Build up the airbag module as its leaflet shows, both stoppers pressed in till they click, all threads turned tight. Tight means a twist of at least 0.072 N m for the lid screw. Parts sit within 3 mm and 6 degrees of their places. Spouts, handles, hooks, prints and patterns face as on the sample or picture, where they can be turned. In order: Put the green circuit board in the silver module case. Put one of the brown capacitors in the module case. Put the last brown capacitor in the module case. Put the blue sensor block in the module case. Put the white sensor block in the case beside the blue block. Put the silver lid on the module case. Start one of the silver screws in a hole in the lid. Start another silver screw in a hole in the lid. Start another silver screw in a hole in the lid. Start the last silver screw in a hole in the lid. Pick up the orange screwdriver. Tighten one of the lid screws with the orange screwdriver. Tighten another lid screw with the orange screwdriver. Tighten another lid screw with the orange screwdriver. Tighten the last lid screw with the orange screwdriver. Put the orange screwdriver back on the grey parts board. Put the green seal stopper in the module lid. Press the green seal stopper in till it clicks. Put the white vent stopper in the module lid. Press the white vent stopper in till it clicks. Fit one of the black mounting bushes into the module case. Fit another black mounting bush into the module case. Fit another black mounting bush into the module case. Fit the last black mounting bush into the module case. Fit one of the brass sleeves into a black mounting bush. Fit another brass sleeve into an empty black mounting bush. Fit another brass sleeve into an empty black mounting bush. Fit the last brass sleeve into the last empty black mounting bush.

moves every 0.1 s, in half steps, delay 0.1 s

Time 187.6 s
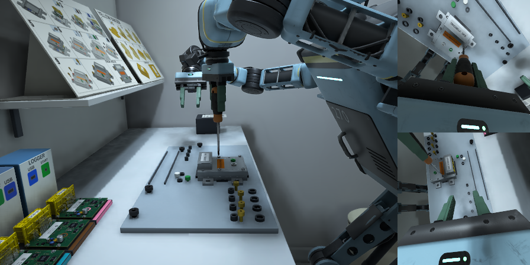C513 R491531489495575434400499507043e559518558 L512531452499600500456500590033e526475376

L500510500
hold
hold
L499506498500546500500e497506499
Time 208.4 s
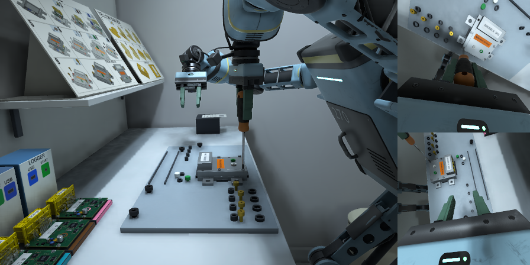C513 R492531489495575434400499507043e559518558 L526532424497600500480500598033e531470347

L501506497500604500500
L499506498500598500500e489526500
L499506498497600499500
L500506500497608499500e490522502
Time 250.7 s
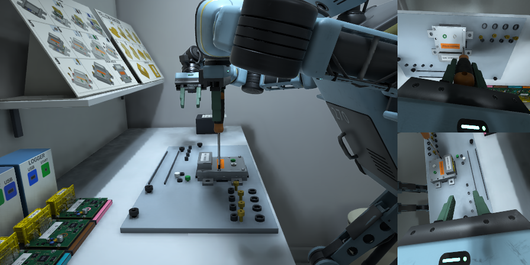C513 R491532489495575434400500507043e559518558 L510532425498600501474500404033e523491349

L499506498498604501500
L499506498496592500500
L500500500500500500500e500500500
hold
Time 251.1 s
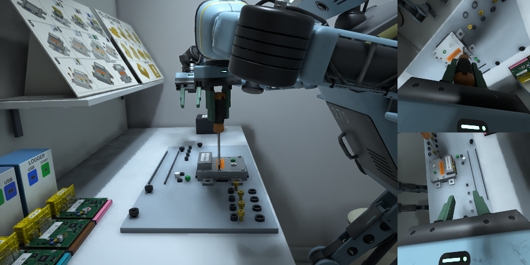C513 R491532489495575434400500507043e559518558 L510532425498600501415499447033e523494350

hold
hold
hold
L498500501500504500500
L500500500500522500500
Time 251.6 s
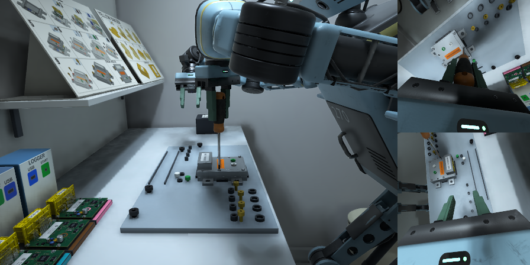C513 R491532489495575434400500507043e559517558 L510532425498600501424499435033e523493349

L500500500500538500500
L500500500500528500500
hold
hold
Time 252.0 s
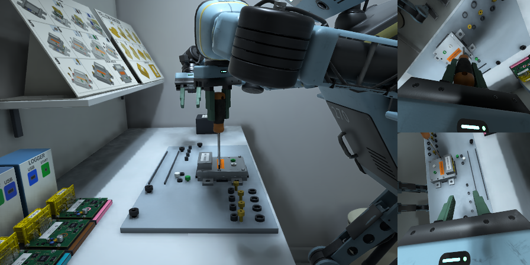C513 R491532489495575434400500507043e559517558 L510532425498600501414499449033e523494349

L500500500500492500500
L500498500500484500500
L500482500500488500500
L500468500500488500500
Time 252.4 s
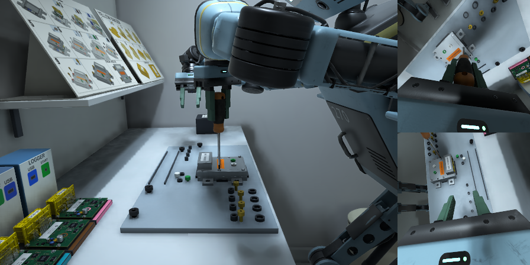C513 R491532489495575434400499507043e559517558 L510532425498600501415499447033e523494349

L498474501502454499500e504478500
L496488501501414497500e506476498
L496494501502398495500e504480500
L497494503502394495500
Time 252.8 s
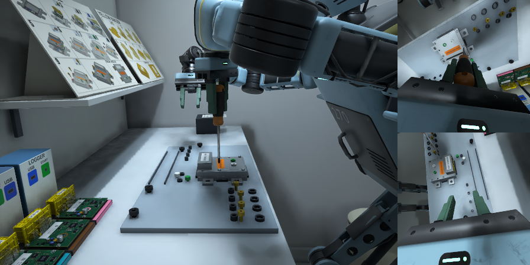C513 R491532489495575434400500507043e559518558 L510527425499600502441501419033e524490350

L497496503502394495500
L495494504502394495500e505486496
L495496504502394495500
L495496504502394495500e507480495
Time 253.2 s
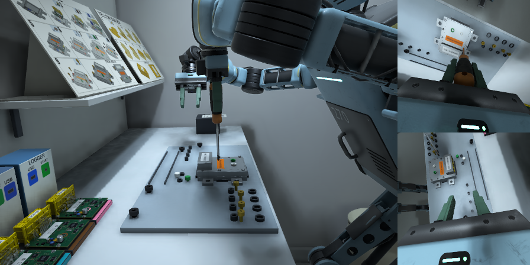C513 R491532489495575434400500507043e559518558 L509526426501600504517504402033e524487349

L495496504502394495500
L495496504502392495500e507482495
L495496504504394492500
L493494505503394490500e507480497
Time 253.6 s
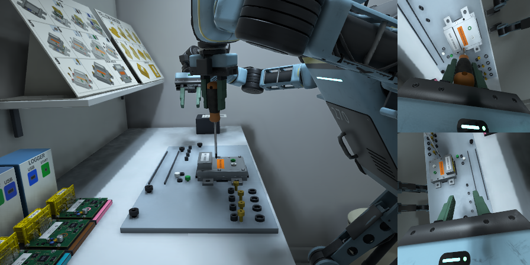C513 R491532489495575434400500507043e559518558 L508526427500600507583504445033e526483348

L492496507503396484500e506482500
L493496509503396480500e504486505
L492496512503396480500e504486505
L490496512503396480500e504488500
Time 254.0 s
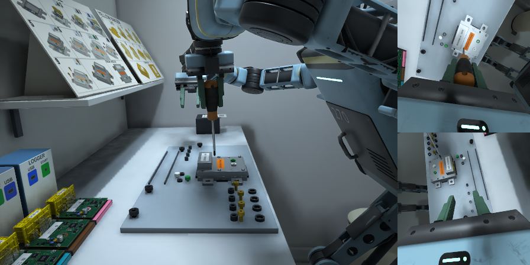C513 R491532489495575434400500507043e559518558 L506525428504599512597494521033e527480348

L490496514505396479500e504490499
L488498513505396479500e505490496
L486498514505396479500e507486495
L486500514504396477500e507484497
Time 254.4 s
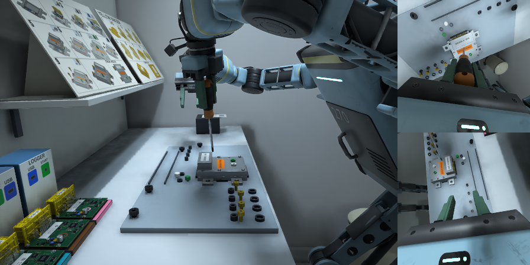C513 R491532489495575434400499507043e559518558 L504524431507598520552479583033e528477348

L483502513504396477500e509484495
R500500496 L483504511503396480500e509482496
R497498475 L485504510504404477500e507486497
R497496452 L483506513510416475500e504496494
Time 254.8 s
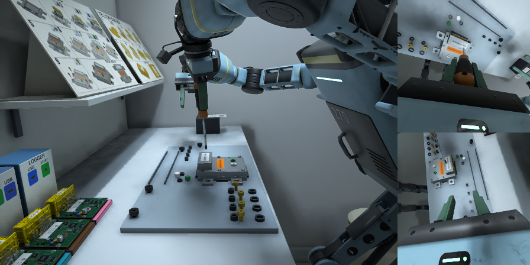C513 R491532489495575434400500507043e559518558 L501524434505596528483473595033e530473347

R495496429 L478514515518430470500e498512488
R492496415 L477520517525440465500e489534483
R490496412 L475524518529444463500e489542476
R493496413 L472526517529444463500
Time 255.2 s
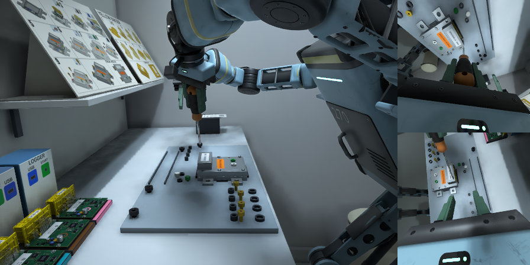C513 R491531477495575434400500507043e552518552 L496527437505591541428475564033e529476345

R494494417 L471526515528446466500
R495494423 L473526514526448467500
R494496445 L478520510522460473500
R498498467 L486512507515472482500
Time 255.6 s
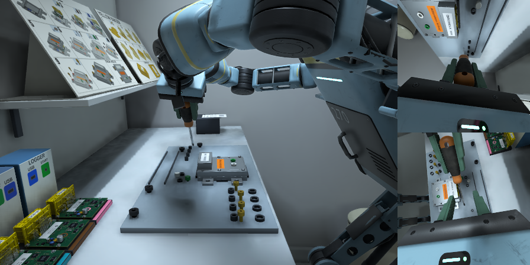C513 R490530458495575434400500507043e544517542 L490532440506578562404489524033e528485340

R500498487 L493506505508486493500
hold
R500500500 L500500500500500500500
hold
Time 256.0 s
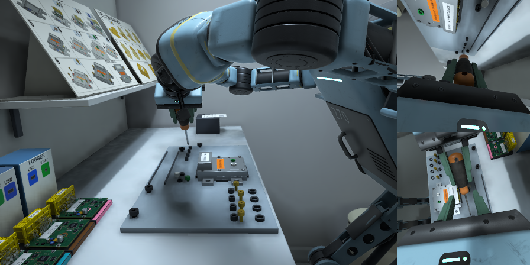C513 R489529451495575434400500507043e543516539 L487535442503571571400498506033e528488338

hold
hold
R501510491
R499522481501500502500
R497528475501498502500
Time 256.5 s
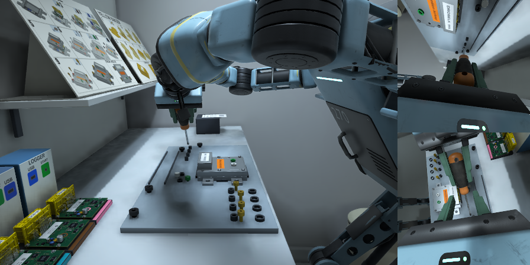C513 R489530451495575434400500507043e542517539 L487535442503571571400498506033e528488338

R498528477
R500526477
R500524478
R499518485
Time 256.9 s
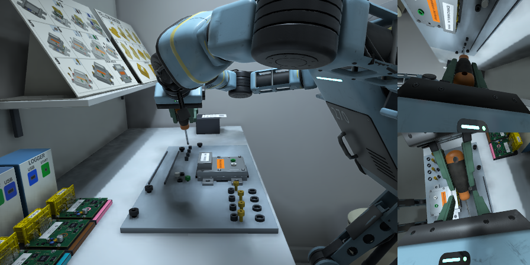C513 R489536445495575434400499506043e541520536 L487535442503571571400498506033e528488338

R499510492
R499504496
hold
hold
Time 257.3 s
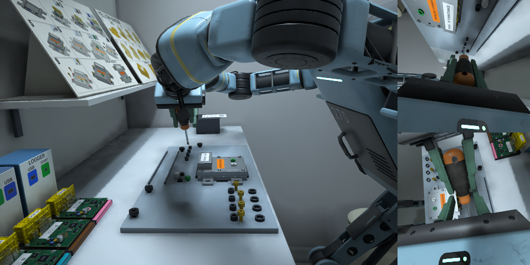C513 R489539443495575434400499506043e541521535 L487535442503571571400498506033e528488338

R500500500500500500460
R500500500500500500460
R500500500500500500461
hold
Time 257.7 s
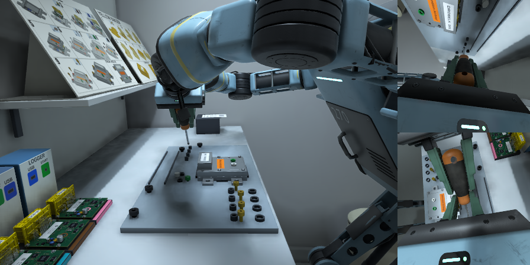C513 R488539443495575434400499506027e540521535 L487535442503571571400499506033e528488338

hold
hold
L500500500500498500515
hold
L500500500500500500500
